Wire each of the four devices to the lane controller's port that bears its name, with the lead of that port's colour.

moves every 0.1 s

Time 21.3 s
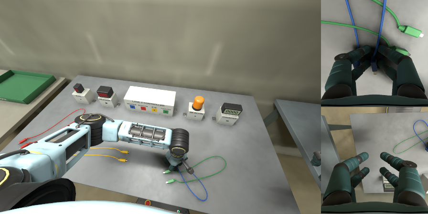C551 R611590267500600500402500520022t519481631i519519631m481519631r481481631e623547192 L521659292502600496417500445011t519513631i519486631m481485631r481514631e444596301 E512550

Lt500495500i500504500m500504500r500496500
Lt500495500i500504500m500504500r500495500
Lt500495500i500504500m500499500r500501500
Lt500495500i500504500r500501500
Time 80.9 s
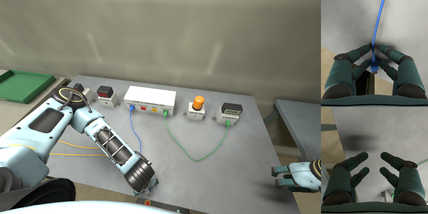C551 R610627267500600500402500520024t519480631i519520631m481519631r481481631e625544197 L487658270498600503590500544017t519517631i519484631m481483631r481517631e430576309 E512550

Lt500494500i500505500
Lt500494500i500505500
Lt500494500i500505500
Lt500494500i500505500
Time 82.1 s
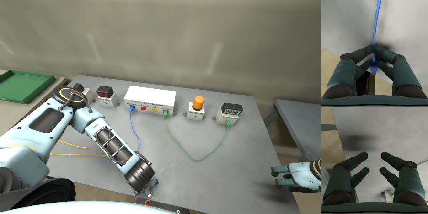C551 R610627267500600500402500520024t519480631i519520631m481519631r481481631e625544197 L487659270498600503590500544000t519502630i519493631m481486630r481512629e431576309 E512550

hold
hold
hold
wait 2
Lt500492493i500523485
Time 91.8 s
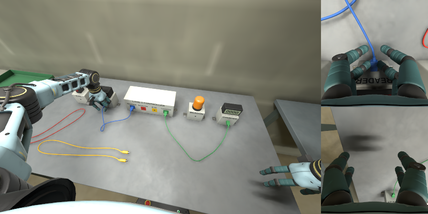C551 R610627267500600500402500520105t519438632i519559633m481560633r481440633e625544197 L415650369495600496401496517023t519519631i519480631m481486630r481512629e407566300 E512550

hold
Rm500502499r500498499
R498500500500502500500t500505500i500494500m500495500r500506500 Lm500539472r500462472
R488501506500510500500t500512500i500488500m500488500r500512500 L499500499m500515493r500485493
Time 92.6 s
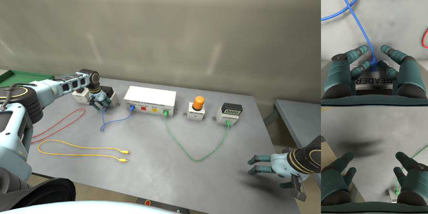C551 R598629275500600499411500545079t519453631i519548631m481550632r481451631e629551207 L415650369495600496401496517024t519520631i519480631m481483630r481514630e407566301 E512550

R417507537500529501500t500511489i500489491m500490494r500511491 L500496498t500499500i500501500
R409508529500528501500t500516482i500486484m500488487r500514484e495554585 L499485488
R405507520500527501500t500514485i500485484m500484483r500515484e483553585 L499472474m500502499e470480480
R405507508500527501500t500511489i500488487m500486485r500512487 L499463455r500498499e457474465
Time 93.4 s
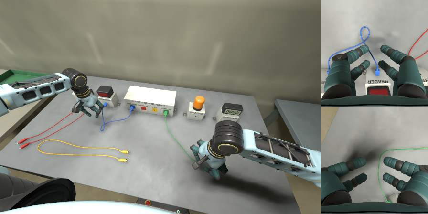C551 R544634285499600499449501586027t519478609i519522610m481523610r481478610e618582253 L416634344496600499402496517022t519519631i519481631m481482630r481517630e388557281 E512550

R416511515500526502500i500497499m500496499r500503499e431533555 L508479415500501497500
R416512518500526502500t500503499i500497498m500497498r500503498 L509483414500501497500
R416514519500527502500t500500501i500499500m500499500r500501500 L509486415500501498500
R417517519501529502500t500503499i500495498m500495498r500505498 L509489422500501498500
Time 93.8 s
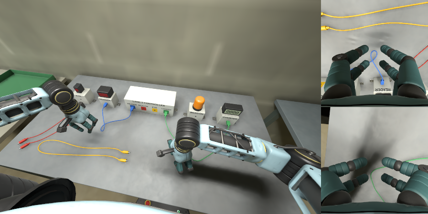C551 R519638290498600498475501597023t519480609i519520608m481520608r481480608e596592269 L418629319498600500402498518022t519519631i519481631m481481631r481519631e380557259 E512550

R419519518501530502500t500500501i500500501m500499501r500500501 L508491434500501498500r500501500e495500440
R431522516501531502500 L506494455500501498500
R446523512501529502500
R467518508501521502500t500499500
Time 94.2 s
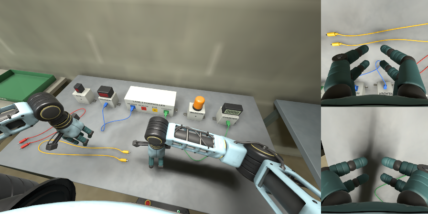C551 R498645295497600499506501600023t519481609i519519609m481519609r481481609e574598275 L420628306500600501402500519022t519519631i519481631m481481631r481519631e379557244 E512550

R483511504
R495505502
hold
hold
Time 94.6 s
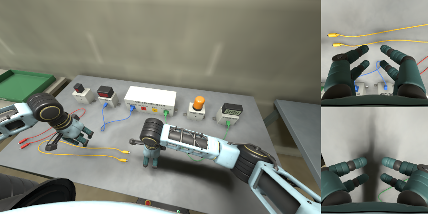C551 R495647296496600500513500599023t519480609i519520609m481519609r481481609e570599274 L420628305500600500402500519022t519519631i519481631m481481631r481520631e379557243 E512550

hold
hold
hold
L502499499
R502500499 L502499498
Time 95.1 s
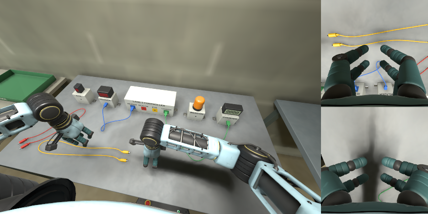C551 R495647296496600500513500599023t519480609i519520609m481519609r481481609e570599274 L420628306500600500402500519022t519519631i519481631m481481631r481520631e379557243 E512550

L502499498
hold
hold
R501499499 B500501500
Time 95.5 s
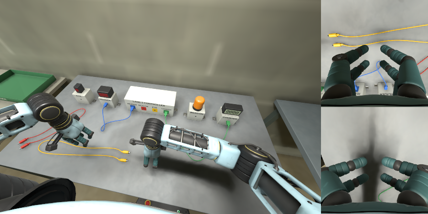C551 R495647296496600500513500599023t519480609i519520609m481519609r481481609e571599274 L420628305500600500402500519022t519519631i519481631m481481631r481520631e379557243 E512550

B500507500
B500517500
B500530500
B501541500
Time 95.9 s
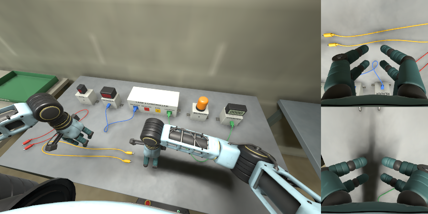C551 R494647296495600501513500599023t519480609i519520609m481519609r481481609e570599274 L419627306499600500402499519022t519519631i519481631m481481631r481520631e379557243 E512550

B501550500
B501554500
B501554500
B501550500
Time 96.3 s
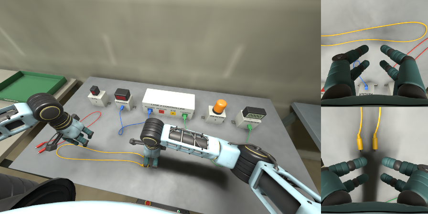C551 R495647296496600500513500599023t519480609i519520609m481519609r481481609e571599274 L420628305500600500402500519022t519519631i519481631m481481631r481520631e379557243 E512550

B501544500
B500534500
B500523500
hold
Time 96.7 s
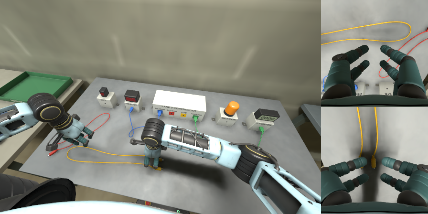C551 R496647296496600500513500599023t519480609i519520609m481519609r481481609e573599273 L421628305500600500402500519022t519519631i519481631m481481631r481520631e380557243 E512550

hold
hold
hold
hold
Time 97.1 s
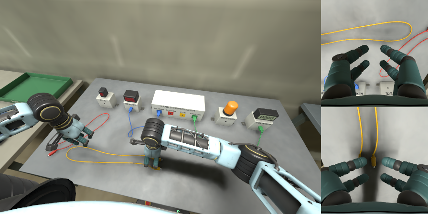C551 R495647296496600500513500599023t519480609i519520609m481519609r481481609e570599274 L420627305500600500402500520022t519519631i519481631m481481631r481520631e378557243 E512550

hold
hold
hold
hold
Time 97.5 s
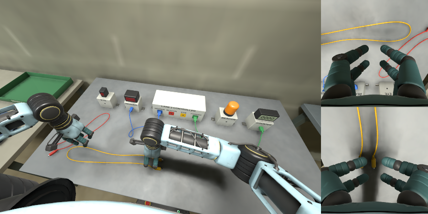C551 R495647296496600500513500599023t519480609i519520609m481519609r481481609e571599274 L420628305500600500402500519022t519519631i519481631m481481631r481520631e379557243 E512550

hold
hold
hold
R498517499
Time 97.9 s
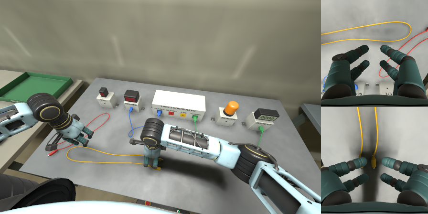C551 R495647296496600500513500599023t519480609i519520609m481519609r481481609e571599274 L420628305500600500402500519022t519519631i519481631m481481631r481520631e379557243 E512550

R497531499500499500500
R497532499
hold
hold
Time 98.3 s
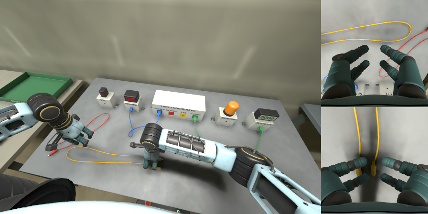C551 R494655296496600500512500599023t519480609i519520609m481519609r481481609e569601272 L420628305500600500402500519022t519519631i519481631m481481631r481520631e379557243 E512550

hold
hold
hold
R503508497500498500500
R504516495500497500500
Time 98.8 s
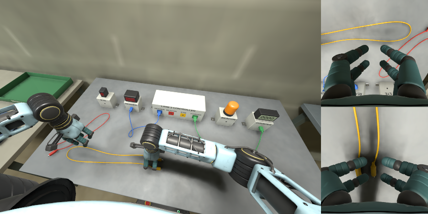C551 R494656296496600500512500599023t519480609i519520609m481519609r481481609e569602272 L420628305500600500402500519022t519519631i519481631m481481631r481520631e379557243 E512550

R504521495
R503521496
R502516498
R501512498
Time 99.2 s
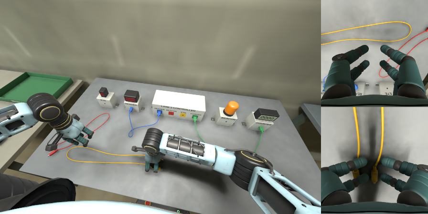C551 R495662295496600500509500600023t519480609i519520609m481519609r481481609e570603270 L420628305500600500402500519022t519519631i519481631m481481631r481520631e379557243 E512550

R501507499
hold
R501501499
hold
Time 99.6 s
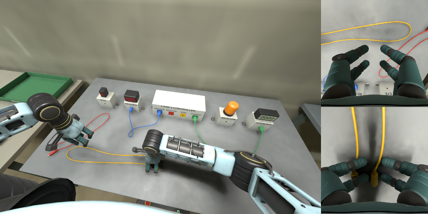C551 R495664295496600500509500600023t519480609i519520609m481519609r481481609e570604270 L420628305500600500402500519022t519519631i519481631m481481631r481520631e379557243 E512550

hold
Rt500505500i500495500m500495500r500505500
hold
Rt500505500i500495500m500495500r500505500
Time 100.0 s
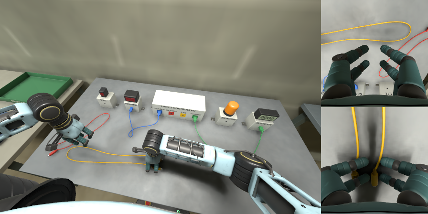C551 R495664295496600500509500600019t519483609i519518609m481517609r481483609e570604270 L420628305500600500402500519022t519519631i519481631m481481631r481520631e379557243 E512550

Rt500505500i500495500m500495500r500505500
Rt500505500i500495500m500495500r500505500
Rt500505500i500495500m500497500r500501500
Rt500505500i500495500m500500499r500499500
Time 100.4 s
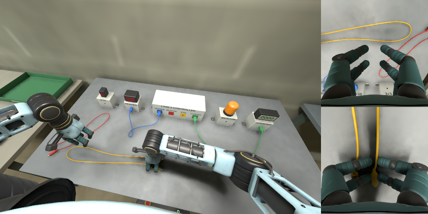C551 R495664295496600500509500600006t519490609i519512609m481513610r481487610e570604270 L420628305500600500402500519022t519519631i519481631m481481631r481520631e379557243 E512550

Rt500505500i500495500
Rt500505500i500495500r500500499
Rt500505500i500494499
Rt500506499i500494499
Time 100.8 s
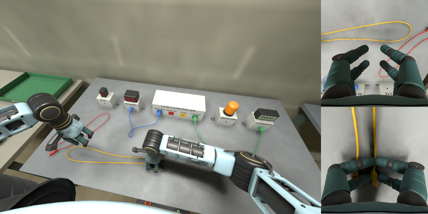C551 R495664295496600500509500600000t519494610i519508611m481513609r481485609e570604270 L420628305500600500402500519022t519519631i519481631m481481631r481520631e379557243 E512550

Rt500502498i500498498m500499500r500501499
Rt500508492i500487489m500488492r500513492
Rt500515485i500478477m500479482r500522482
Rt500518480i500474468m500476473r500525473
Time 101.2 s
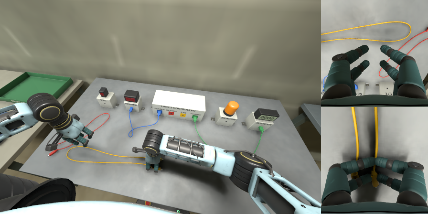C551 R495664295496600500509500600000t519495610i519508610m481511608r481488608e570604270 L420628305500600500402500519022t519519631i519481631m481481631r481520631e379557243 E512550

Ri500475470m500477474r500524474
Rt500517482m500477475r500523475
Ri500476471
R503493501501494500500
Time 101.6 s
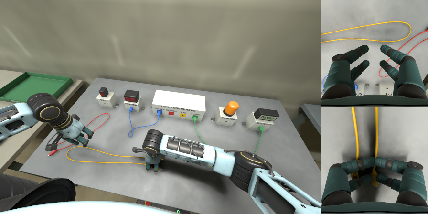C551 R495664295496600500509500600000t519496609i519506609m481510608r481489608e570604270 L420628305500600500402500519022t519519631i519481631m481481631r481520631e379557243 E512550

R508481505501484500500
R517472514500471500500
R528468524500460500500
R539471534500453500500e528469520
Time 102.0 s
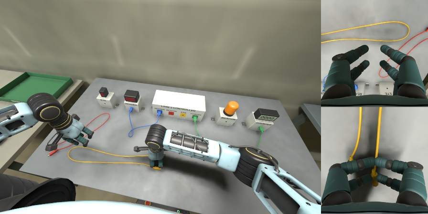C551 R499658299496600500486500599000t519496609i519506609m481510608r481489608e573600273 L420628305500600500402500519022t519519631i519481631m481481631r481520631e379557243 E512550

R546476541500450500500e530467518
R551483546499449500500
R554488550499448499500
R555494553500448499500
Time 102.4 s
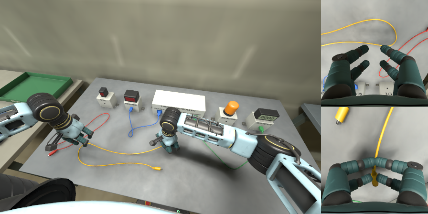C551 R513652312497600497438500578000t519496609i519506609m481510608r481489608e582590278 L420627305500600500402500519022t519519631i519481631m481481631r481520631e379557243 E512550

R555499557500448500500
R550505555500454500500
R541510550500465500500
R529511538501477500500
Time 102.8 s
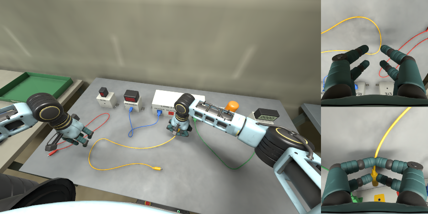C551 R527652327498600495410500543000t519496609i519506609m481510608r481489608e585584280 L420627305500600500402500519022t519519631i519481631m481481631r481520631e379557243 E512550

R516508523
hold
hold
Rt500516484i500477474m500479478r500521478
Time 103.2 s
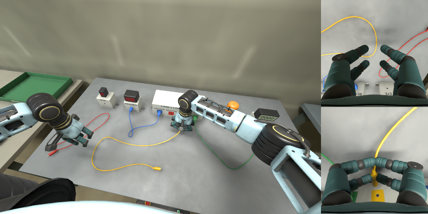C551 R532654335499600495404500530000t519496609i519506609m481510608r481489608e583584281 L420628305500600500402500519022t519519631i519481631m481481631r481520631e379557243 E512550

R501500499t500514486i500479477m500481481r500520481
Rt500513488i500480480m500483484r500518484
R502499504500499500500m500482484r500518483
R503497512501498500500t500513487i500480479m500482483
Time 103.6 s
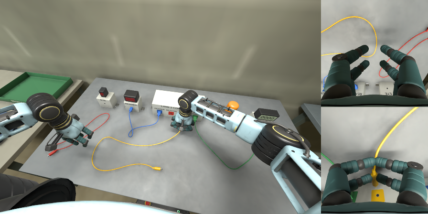C551 R532655335499600496404500529000t519496609i519506609m481510608r481489608e583584281 L420628305500600500402500519022t519519631i519481631m481481631r481520631e379557243 E512550

R504497518501497500500t500514487i500479479r500519482
R505498519t500514486i500479478m500481482r500519481
R504500517i500479477m500481481r500520481
R504502513m500480480r500520480
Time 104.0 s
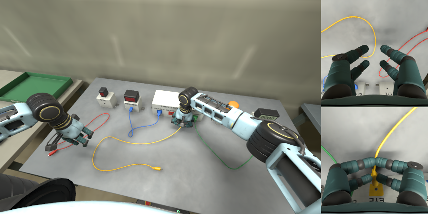C551 R533654340499600496404500527000t519496609i519506609m481510608r481489608e579583283 L420628305500600500402500519022t519519631i519481631m481481631r481520631e379557243 E512550

R503502510t500515485i500478476
R503501508m500480479r500521479
R502500507i500477475m500479479
R503499507t500516484i500477474m500479478r500521478
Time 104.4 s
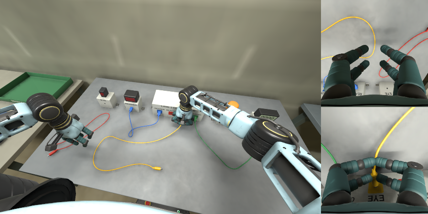C551 R534655344499600496404500527000t519496609i519506609m481510608r481489608e576583284 L420627305500600500402500519022t519519631i519481631m481481631r481520631e379557243 E512550

R503499508i500477473r500522477
R503500509t500516483m500478477r500522476
R503500511i500476472m500478476
R504500512r500523475
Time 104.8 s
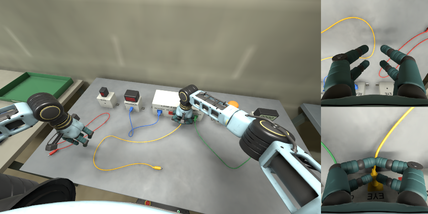C551 R534655346499600497404500527000t519496609i519506609m481510608r481489608e574582285 L420627306500600500402500519022t519519631i519481631m481481631r481520631e379557244 E512550

Rt500516484i500477474m500479478r500522478
R504501508t500515485i500478476m500481481r500520481
Rt500514487i500479478m500482483r500519483
Ri500480479r500518483
Rt500512489i500482482m500484486r500516486
